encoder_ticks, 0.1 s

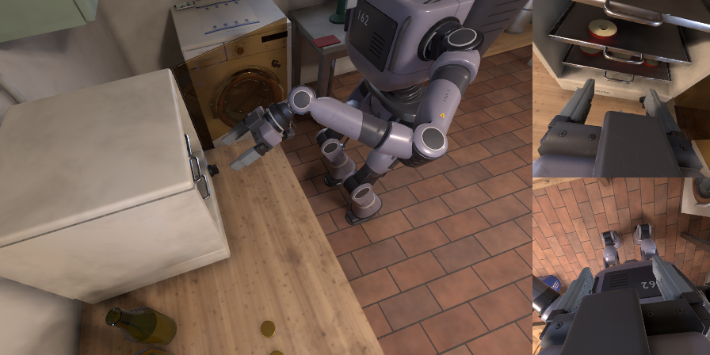R joints 148 4 -96 81 -33 98 -102, 279 22 388, 0 0 -100, 0 -100 0, 94. L joints 69 42 -57 89 -146 61 -136, 677 279 198, 87 0 -49, 0 -100 0, 80. Torso joints 328. Camera 700 730 681, -13 -58 -81, -95 31 -7
3732,2095,959,2970,1677,3162,889,94,2837,2529,1403,3057,390,2738,497,80,328

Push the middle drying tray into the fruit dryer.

3732,2095,958,2970,1677,3162,889,94,2815,2590,1413,3180,390,2787,543,94,328
